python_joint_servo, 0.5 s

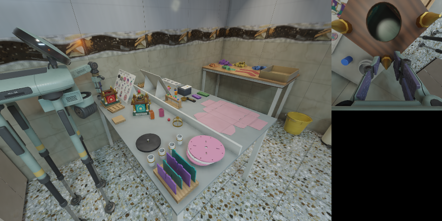R joints -118 110 76 99 68 100 64, 427 435 149, 0 0 -100, -76 -65 0, 34. Torso joints 574. Base. Camera 179 -1041 663, 50 70 -51, 80 -60 -4
arm.servo_j([-2.068, 1.916, 1.332, 1.728, 1.185, 1.742, 1.123])
arm.gripper.move(0.034)
torso.move(0.574)
base.move(0.000, 0.000, 0.000)

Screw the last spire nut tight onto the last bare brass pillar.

arm.servo_j([-2.070, 1.916, 1.329, 1.727, 1.183, 1.741, -0.003])
